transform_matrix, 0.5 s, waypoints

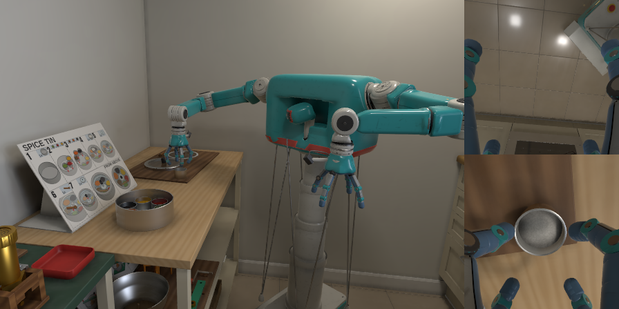R 406 -436 87, -1 0 -100, 35 94 0, 68, tips 0 -41 123, 41 0 123, 0 41 123, -41 0 123. L 375 309 149, 0 0 -100, 0 -100 0, 126, tips 0 73 123, 73 0 123, 0 -73 123, -73 0 123. Base. Camera 1179 736 492, -66 -71 -26, -74 68 2
right matrix: -0.936 0.353 -0.006 0.406 0.353 0.936 -0.002 -0.436 0.005 -0.004 -1.000 0.087; gripper: 0.068; thumb: 0.000 -0.041 0.123; index: 0.041 0.000 0.123; middle: 0.000 0.041 0.123; ring: -0.041 0.000 0.123
left matrix: 1.000 0.001 0.000 0.375 0.001 -1.000 0.000 0.309 0.000 0.000 -1.000 0.149; gripper: 0.126; thumb: 0.000 0.073 0.123; index: 0.073 0.000 0.123; middle: 0.000 -0.073 0.123; ring: -0.073 0.000 0.123
base: 0.000 0.000 0.000

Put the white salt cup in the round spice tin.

right matrix: -0.936 0.353 -0.008 0.408 0.353 0.936 -0.002 -0.434 0.007 -0.005 -1.000 0.086; index: 0.040 0.000 0.122
left matrix: 1.000 0.001 -0.001 0.375 0.001 -1.000 0.000 0.310 -0.001 0.000 -1.000 0.148
base: -0.002 0.002 -0.038
